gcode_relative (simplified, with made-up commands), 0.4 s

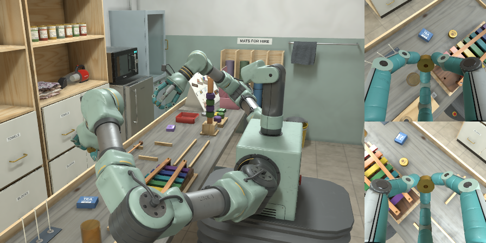R 491 -250 300, 53 53 -67, 38 -85 -37, 20, tips 0 -18 146, 17 9 146, -15 9 146. L 489 248 295, 51 -52 -68, -28 -86 44, 21, tips 0 19 145, 16 -9 145, -15 -9 145. Base. Camera -51 1041 665, 31 -90 -30, -95 -32 -1

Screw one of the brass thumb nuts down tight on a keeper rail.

T1 G91 G1 X0.0 Y0.0 Z0.0 A0.0 B0.0 C0.0 S5.1
T1 M100 (index) -0.9 0.0 0.3
T2 G91 G1 X-4.3 Y-14.9 Z-23.3 A-6.8 B21.5 C23.3 S5.5
